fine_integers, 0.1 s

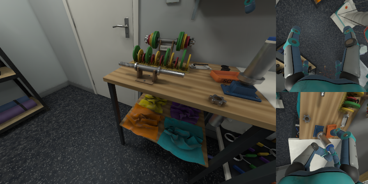R 484 -177 259, 41 -7 -91, 70 -62 36, 2, tips 0 23 85, 37 0 123, 0 38 123, -37 0 123. L 325 394 377, 0 0 -100, 0 -100 0, 126, tips 0 73 123, 73 0 123, 0 -73 123, -73 0 123. Base. Head 16 36. Camera 159 23 233, 77 23 -59, 28 -96 0
48386,-17672,25866,25771,12215,5074,191,0,2317,8534,3674,0,12338,0,3848,12337,-3675,0,12339,32451,39437,37742,-31404,16,-8,12610,0,7273,12311,7281,0,12308,0,-7280,12308,-7279,0,12308,0,0,0,2837,6329

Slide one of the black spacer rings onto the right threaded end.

48468,-17559,25842,25771,12222,5043,173,0,2319,8529,3679,0,12333,0,3851,12314,-3679,0,12333,32535,39562,37666,-31418,11,16,12610,0,7273,12311,7281,0,12308,0,-7280,12308,-7279,0,12308,2006,-222,938,2838,6329
